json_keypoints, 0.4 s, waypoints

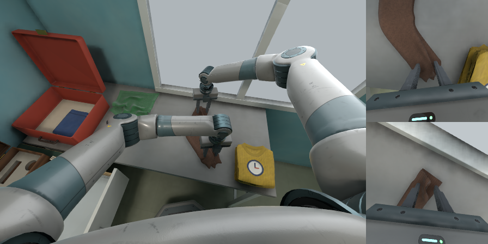R 686 -209 222, 0 0 -100, -7 -100 0, 46. L 405 -190 223, 0 0 -100, -7 -100 0, 45. Base. Head -8 55. Camera 128 -12 937, 56 -8 -82, -14 -99 0
{"right": {"points": [686.3, -209.8, 342.0, 688.6, -176.3, 222.1, 684.2, -242.2, 221.8]}, "left": {"points": [405.1, -189.7, 342.7, 403.2, -222.5, 222.7, 407.6, -157.1, 222.7]}, "base": [0.0, 0.0, 0.000], "head": [-0.140, 0.961]}

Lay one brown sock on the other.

{"right": {"points": [694.5, -214.1, 371.5, 683.7, -175.1, 252.8, 700.6, -246.1, 250.4]}, "left": {"points": [390.8, -194.0, 372.0, 380.3, -226.2, 251.0, 406.1, -156.3, 253.1]}, "base": [0.0, -0.1, -0.001], "head": [-0.143, 0.959]}
